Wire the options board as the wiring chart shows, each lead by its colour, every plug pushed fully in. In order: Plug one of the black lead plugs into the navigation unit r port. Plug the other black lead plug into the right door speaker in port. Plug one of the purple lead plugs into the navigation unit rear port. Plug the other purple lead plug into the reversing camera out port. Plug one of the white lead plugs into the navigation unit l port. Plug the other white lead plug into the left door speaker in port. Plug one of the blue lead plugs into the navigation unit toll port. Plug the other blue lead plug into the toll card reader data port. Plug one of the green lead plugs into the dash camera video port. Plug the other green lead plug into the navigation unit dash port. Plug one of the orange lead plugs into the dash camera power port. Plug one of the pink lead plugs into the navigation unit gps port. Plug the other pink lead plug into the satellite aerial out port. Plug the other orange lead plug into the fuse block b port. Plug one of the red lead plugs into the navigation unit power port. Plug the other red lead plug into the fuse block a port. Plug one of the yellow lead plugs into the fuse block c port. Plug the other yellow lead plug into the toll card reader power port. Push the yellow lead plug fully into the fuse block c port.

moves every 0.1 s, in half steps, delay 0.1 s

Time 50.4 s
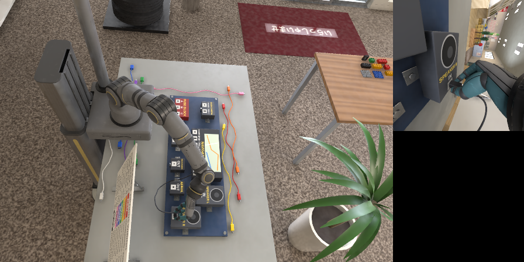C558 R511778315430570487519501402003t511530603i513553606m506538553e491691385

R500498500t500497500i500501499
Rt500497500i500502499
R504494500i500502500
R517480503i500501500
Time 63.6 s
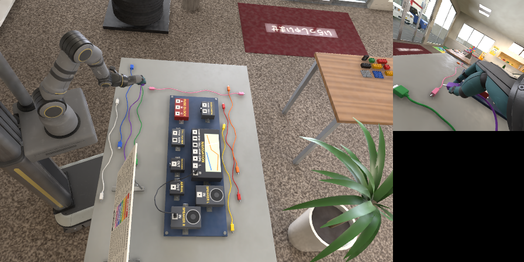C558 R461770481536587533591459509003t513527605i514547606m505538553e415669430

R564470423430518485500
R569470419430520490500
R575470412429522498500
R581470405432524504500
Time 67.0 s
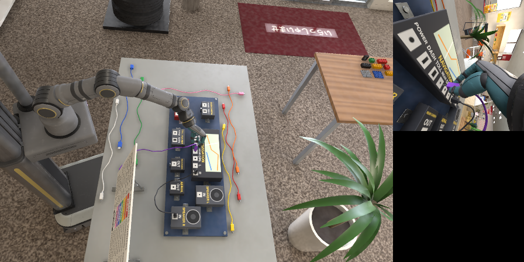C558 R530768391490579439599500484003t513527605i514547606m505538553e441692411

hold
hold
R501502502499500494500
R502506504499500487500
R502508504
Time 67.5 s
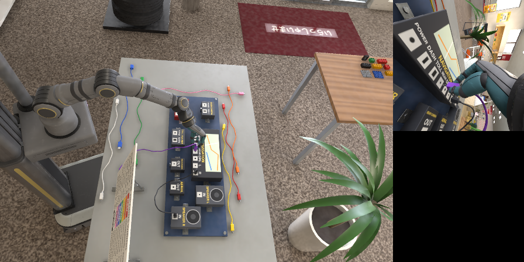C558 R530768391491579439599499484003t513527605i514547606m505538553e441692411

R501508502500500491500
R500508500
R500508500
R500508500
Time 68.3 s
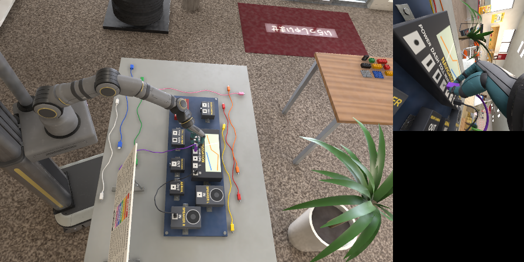C558 R531771391495579439599494484003t513527605i514547606m505538553e441692413

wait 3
R499506498t505534483i507469482
R499512498t505536481i507467480
R497518497t506537480i508466479
R495520498
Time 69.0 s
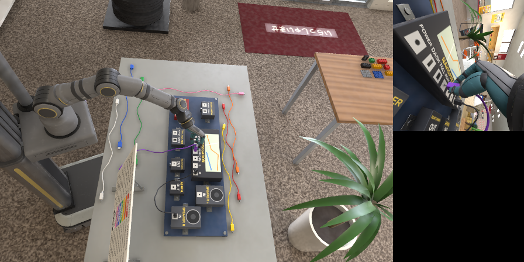C558 R531771391495579439599494484003t513528605i513547606m505538553e441693413

R495524498
R493524499
R495524498
R495526498
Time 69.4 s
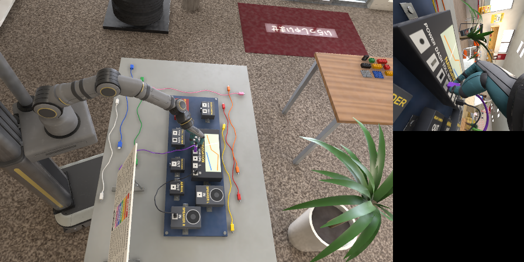C558 R530773391496579439599493484002t513529605i513548606m505538553e441693413

hold
Rt507534482i508464478
hold
hold
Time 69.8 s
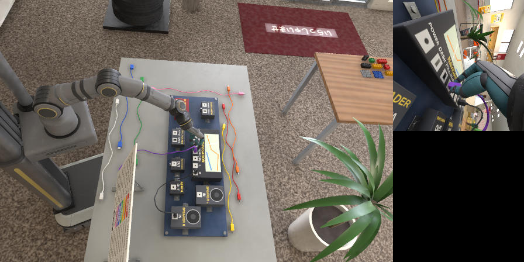C558 R530775391496579439599493484001t512530604i513549607m505538553e441694413

hold
R499510498t504518493i504480492
R500506500t501500500i500499500
Rt500499500i500501500
R502504499t500498500i500501500
Rt500498500i500501499
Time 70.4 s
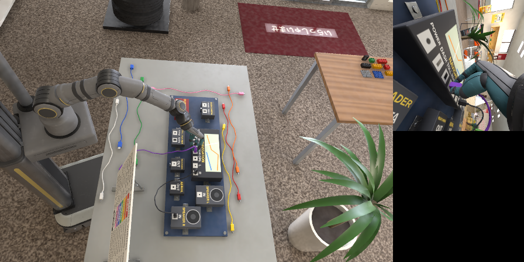C558 R530775391495579439599494484005t511528605i513552607m505538553e441694413

Rt501498500i500501499
Rt501493500i499507499m500499503
Rt501495500i500505499
Rt501498500i500502499m500499506
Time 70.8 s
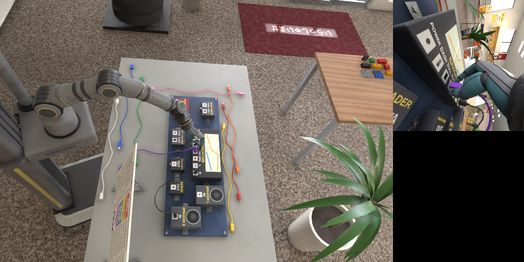C558 R530775391495579439599494484011t512523605i512556606m505537555e441695413

R499496503m500500504
R503480516m500500503
R504462533t500497500i500502500m500500502
R506442552503504497500i500503500m500500502
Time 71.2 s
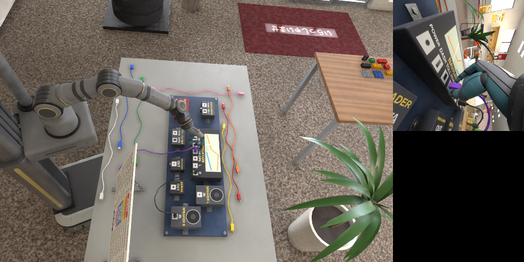C558 R530775392495579439599494484011t512523605i513556605m505537559e441694413

R506434563506508493500m500500502
R500446564517520484500m500500502
R493462558526532475500
R487478550534542468500
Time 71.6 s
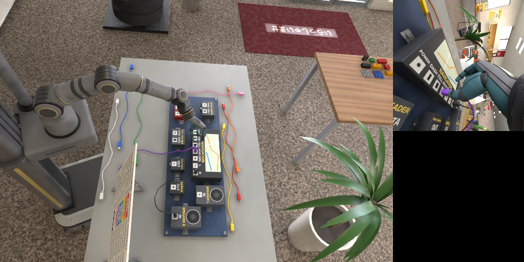C558 R531766401496582443597490479016t512520605i513559605m505537562e440692415

R483488547537546464500
R483492545538548463500
R480492544538548463500
R480492544538548463500
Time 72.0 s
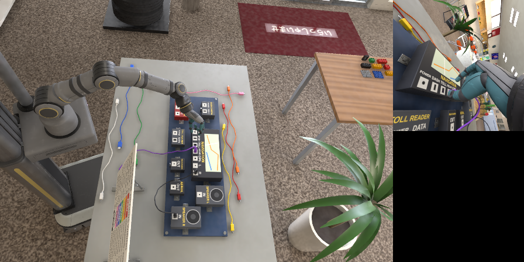C558 R529764409500591460587480455016t512520605i513559605m505536562e438689418

R480492544538550461500
R479494546536550462500
R479494546535550460500
R479496546535550460500e485492531
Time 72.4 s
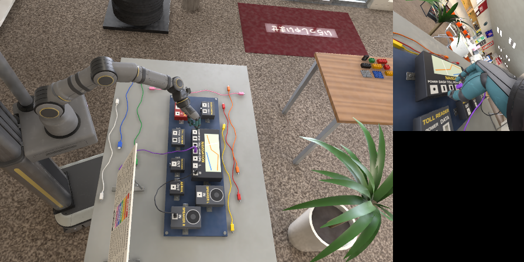C558 R526763416511597477567476430016t512520605i513559605m505536562e436687421

R479494546535550460500
R479494546535548460500
R479496546533548461500
R480496539530542465500
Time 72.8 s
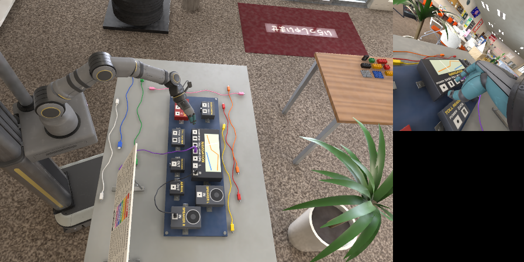C558 R524762424527596489542478412016t512520605i513559605m505536562e434686425

R484498533525534472500
R490498522516522482500
R494498511509514490500
R498500505
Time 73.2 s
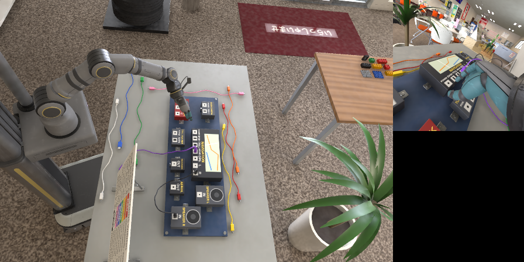C558 R522762429539592495525484404016t512520605i513559605m505536562e433685428

hold
hold
hold
hold
B505503496
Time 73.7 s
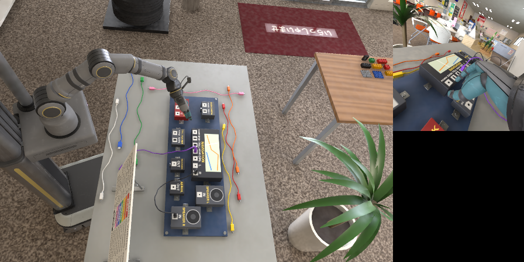C558 R522762430540591495521485403016t512520605i513559605m505536562e432685428

B513509489
B523516480
B532523472
B541528465
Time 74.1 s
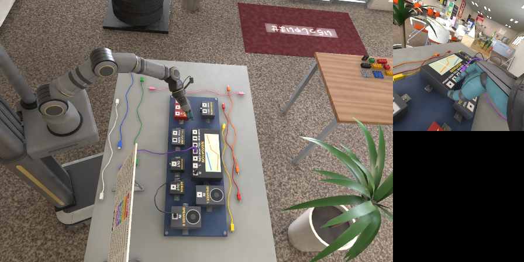C558 R525762430540591494519486403016t512520605i513559605m505536562e436685431

B548532458
B554536454
B558538450
B560539449
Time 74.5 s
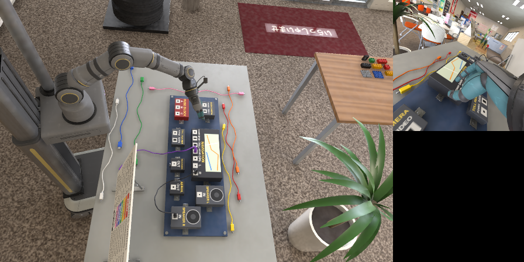C558 R540762431539591490508486401016t512520605i513559605m505536562e451685442

B559539449
B557538451
B554536453
B549532458
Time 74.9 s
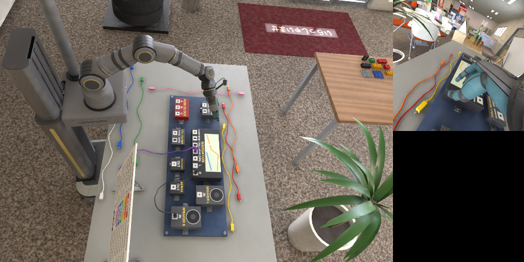C558 R558762430537591484494485401016t512520605i513559605m505536562e472686453

B541528464
B533522471
B524516479
B514509488
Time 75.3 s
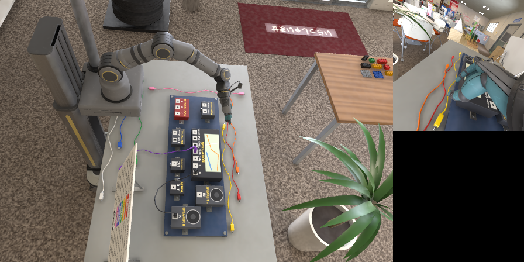C558 R571762428535591481485485402016t512520605i513559605m505536562e489686460

hold
hold
hold
hold
